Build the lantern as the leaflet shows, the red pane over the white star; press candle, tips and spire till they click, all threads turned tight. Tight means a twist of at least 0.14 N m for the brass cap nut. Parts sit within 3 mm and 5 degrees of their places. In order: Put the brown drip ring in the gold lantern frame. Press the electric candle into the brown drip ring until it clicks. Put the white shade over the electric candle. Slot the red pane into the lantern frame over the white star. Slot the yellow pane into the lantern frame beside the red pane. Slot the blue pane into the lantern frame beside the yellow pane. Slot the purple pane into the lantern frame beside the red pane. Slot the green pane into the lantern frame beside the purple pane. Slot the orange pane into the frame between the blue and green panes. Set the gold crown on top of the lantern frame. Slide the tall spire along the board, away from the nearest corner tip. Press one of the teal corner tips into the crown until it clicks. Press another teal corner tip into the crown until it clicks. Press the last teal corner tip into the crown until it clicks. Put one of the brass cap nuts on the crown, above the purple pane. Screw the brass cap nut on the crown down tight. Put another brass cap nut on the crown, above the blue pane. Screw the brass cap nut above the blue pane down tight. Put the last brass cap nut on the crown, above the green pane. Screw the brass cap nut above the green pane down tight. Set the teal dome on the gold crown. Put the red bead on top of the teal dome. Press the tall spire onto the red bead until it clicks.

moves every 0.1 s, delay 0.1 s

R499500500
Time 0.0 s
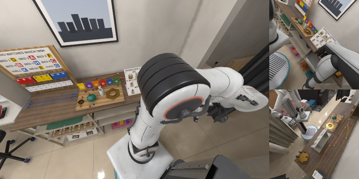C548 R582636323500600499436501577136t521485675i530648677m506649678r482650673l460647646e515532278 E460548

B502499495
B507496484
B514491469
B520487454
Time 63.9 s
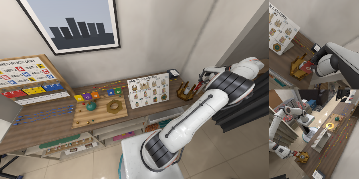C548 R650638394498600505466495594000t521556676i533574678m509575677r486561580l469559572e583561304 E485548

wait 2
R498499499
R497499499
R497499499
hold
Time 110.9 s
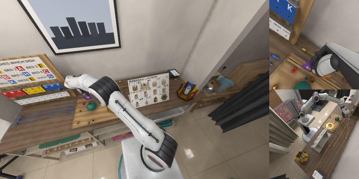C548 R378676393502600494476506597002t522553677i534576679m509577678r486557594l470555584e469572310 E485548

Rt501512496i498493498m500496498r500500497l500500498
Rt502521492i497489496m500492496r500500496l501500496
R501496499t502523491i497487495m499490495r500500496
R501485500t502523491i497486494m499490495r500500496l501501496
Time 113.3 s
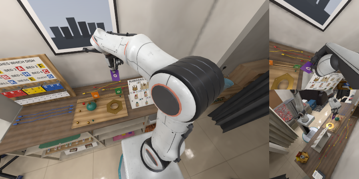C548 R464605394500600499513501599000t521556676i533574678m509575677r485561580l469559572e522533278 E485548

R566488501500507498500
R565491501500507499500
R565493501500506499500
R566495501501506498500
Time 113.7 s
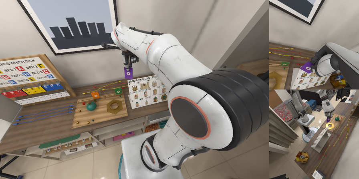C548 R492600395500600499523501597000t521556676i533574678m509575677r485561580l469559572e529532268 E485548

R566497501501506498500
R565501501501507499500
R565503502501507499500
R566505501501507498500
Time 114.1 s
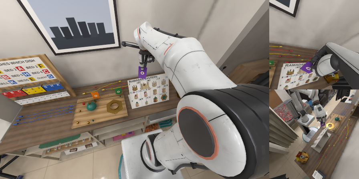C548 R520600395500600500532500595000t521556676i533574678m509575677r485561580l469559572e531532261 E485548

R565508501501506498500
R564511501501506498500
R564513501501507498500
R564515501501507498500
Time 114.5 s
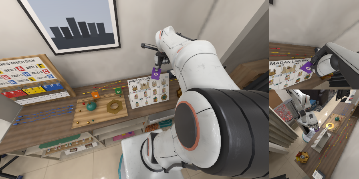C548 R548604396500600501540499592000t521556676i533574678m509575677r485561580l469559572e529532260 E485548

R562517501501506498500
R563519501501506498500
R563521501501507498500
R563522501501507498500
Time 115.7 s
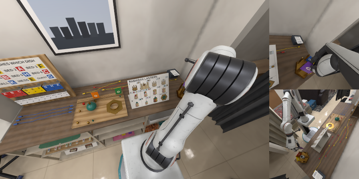C548 R626631397501600503563497578000t521556676i533574678m509575677r485561580l469559572e545536288 E485548

R517522500
R505513499t504523492
R500504499501501498500
hold
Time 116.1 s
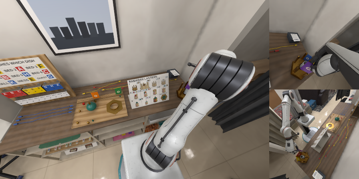C548 R633638397502600503564496577000t522556676i533574678m509575677r485561580l469559572e551539293 E485548

hold
hold
hold
R498500499
hold
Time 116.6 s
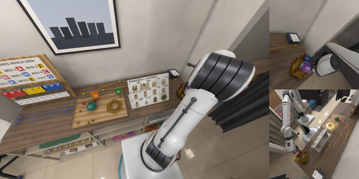C548 R634638397503600504564495576000t522556676i533574678m509575677r485561580l469559572e551539293 E485548

R498500499
hold
hold
hold
R499505500500502500500
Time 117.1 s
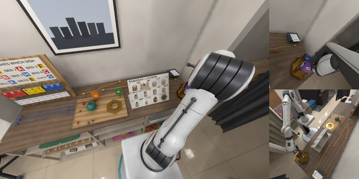C548 R633638397503600504564495576000t522556676i533574678m509575677r485561580l469559572e551538293 E485548

R499510501500503500500
R499511501
R500507500
R500507499
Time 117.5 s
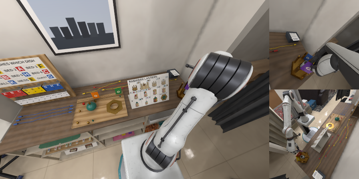C548 R633642397503600504566495575000t522556676i533574678m509575677r485561580l469559572e551539294 E485548

R500507499
R499504499
hold
hold
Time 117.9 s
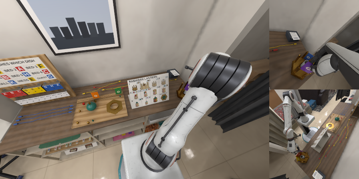C548 R633645397503600504566495575000t522556676i533574678m509575677r485561580l469559572e552540295 E485548

hold
R500509499
R500520499
R499528499
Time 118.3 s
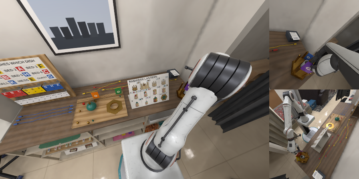C548 R633646398503600504566495575000t522556676i533574678m509575677r485561580l469559572e553540296 E485548

R499530499
R500531499
R500530499
R500525499
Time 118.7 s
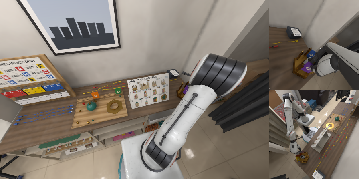C548 R633660397503600504566496575000t522556676i533574678m509575677r485561580l469559572e556543300 E485548

R499519499
R499514499
R499511499t502517494i498490496m499493497
R499505499t501506498i499496499m500498499
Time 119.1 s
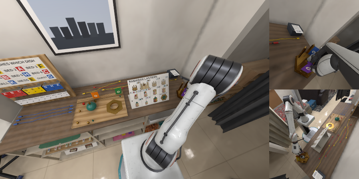C548 R633669397503600504566495575000t522556676i533574678m509575677r485561580l469559572e559545303 E485548

Rt500499500i500501500m500501500
Rt500499500i500501500m500501500
R500499499t500499500i500502500m500502500
Rt500498500i500502500m500502500
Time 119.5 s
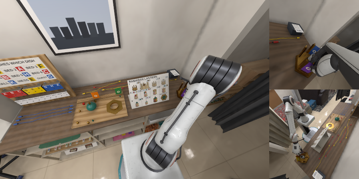C548 R633671397503600504566495575001t522554676i534576679m509577678r485561580l469559572e560546304 E485548

Rt500495500i499507500m500505500r500499502l500499502
R499499499t500493500i500509500m500506500r500500505l500500504
Rt500496500i500506499m500505500r500499506l500499505
Rr501495506l501497508
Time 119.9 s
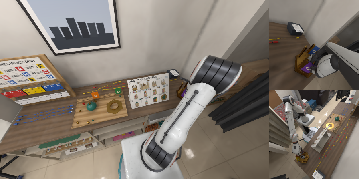C548 R633671397503600504566495575012t521549676i533583679m509582677r485560582l468559575e560546304 E485548

Rr501496506
Rm500501500r500499507l501498504
R499498499l501500502
R499491499l501500502
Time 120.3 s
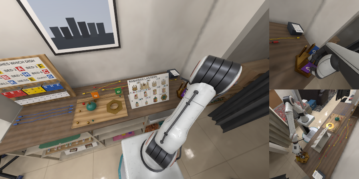C548 R633671397503600504566495575016t521548676i533585678m509585678r486556591l469556582e560546304 E485548

R499482499
R500474500
R500469500
R499474499
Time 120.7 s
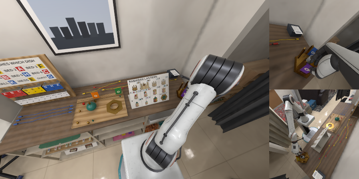C548 R633664397503600504566495575016t521548676i533585678m509585678r486557594l470556584e558544301 E485548

R499480499
R499490500
hold
hold
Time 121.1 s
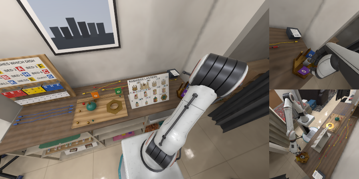C548 R633656397503600504566495575016t521548676i533585678m509585678r486557594l470556584e555542298 E485548

hold
R486494500500499500500t500497500i500503500m500503500
R470487501500496500500
R455480503500494500500
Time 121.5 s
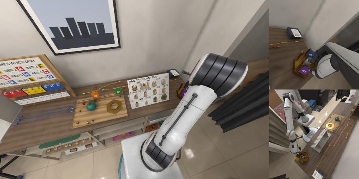C548 R631655398503600504566495575017t521547676i533586678m509586678r486557594l470556584e554541298 E485548

R445477504499493501500
R438475504499491501500
R436475504499491501500
R436476504498491501500
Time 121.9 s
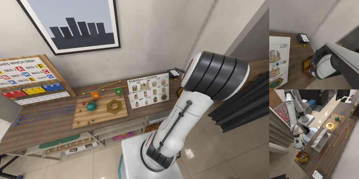C548 R609646399503600504558495582022t521545676i533588678m509588678r486557594l470556584e543536289 E485548

R436475505498491501500
R438475505498492502500
R436476504498491502500
R435477504499491502500
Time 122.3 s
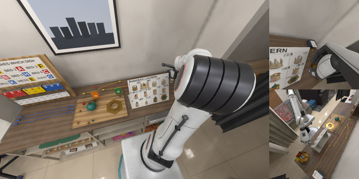C548 R582635402503600502547496588022t521545676i533588678m509588678r486557594l470556584e534533280 E485548

R435477505499491502500
R436478505498491502500
R436479505498491502500
R435480504498491502500
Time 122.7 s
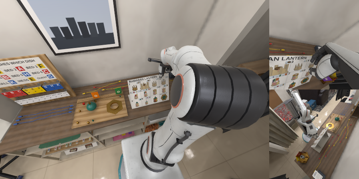C548 R555626404503600501535498594022t521545676i533588678m509588678r486557594l470556584e530532273 E485548

R436481504499491502500
R435481505499491502500
R434482505499491502500
R436485505498491502500
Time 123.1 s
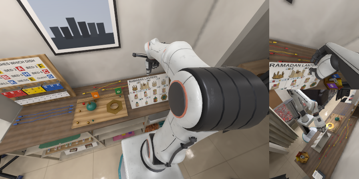C548 R526617406503600500523499597022t521545676i533588678m509588678r486557594l470556584e529532272 E485548

R434487505498491502500
R434495504499490502500
R434505504499489502500
R439519504499489502500
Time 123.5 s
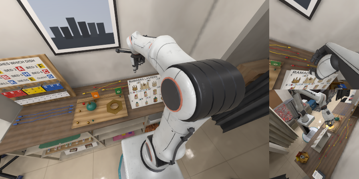C548 R498612408502600498509502600022t521545676i533588678m509588678r486557594l470556584e527533278 E485548

R443532504498489502500
R453544503499490502500
R461552502500491502500
R467557501500491502500
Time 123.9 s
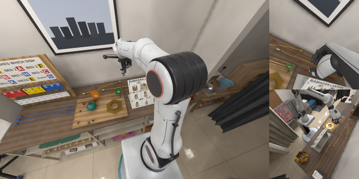C548 R474625410503600496494504600022t521545676i533588678m509588678r486557594l470556584e520535288 E485548

R470559501499492502500
R473558502500492502500
R475557501500492502500
R484545500
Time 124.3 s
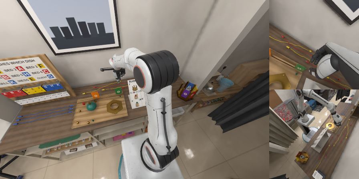C548 R460651411503600494481506598022t521545676i533588678m509588678r486557594l470556584e512540301 E485548

R494532500501498502500
R499516499
hold
hold
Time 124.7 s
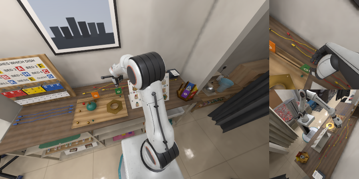C548 R455666411502600494475506597022t521545676i533588678m509588678r486557594l470556584e508544307 E485548

R502500500
R502502500
R503511500
R504520500t500503500i500498500m500498500
